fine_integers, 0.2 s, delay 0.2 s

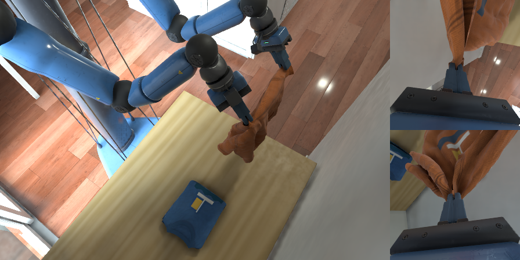R 665 -37 481, 62 -5 -79, 52 77 36, 3. L 685 230 427, 62 -4 -78, -77 14 -62, 4. Base. Camera 757 -416 1135, -26 38 -89, 87 49 -5
66536,-3667,48062,8544,23394,2327,304,68524,22977,42678,-16868,19678,-6307,355,0,0,0

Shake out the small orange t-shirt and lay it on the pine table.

73073,-3919,44870,8932,22988,2576,282,75031,22870,39501,-16763,19542,-6499,0,14,-1,-1
